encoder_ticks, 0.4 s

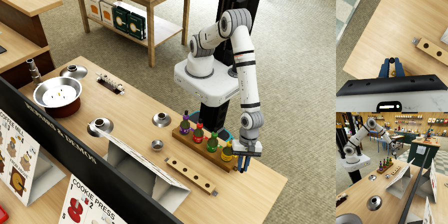R joints -63 41 98 -17 22 33, 368 557 109, 25 24 -94, 71 -70 1, 14. Torso joints 487. Camera 1032 823 1086, -47 -52 -72, -76 66 2
1327,2516,3163,1851,2303,2421,14,487

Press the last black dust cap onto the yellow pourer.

1352,2354,3285,1974,2330,2186,0,486
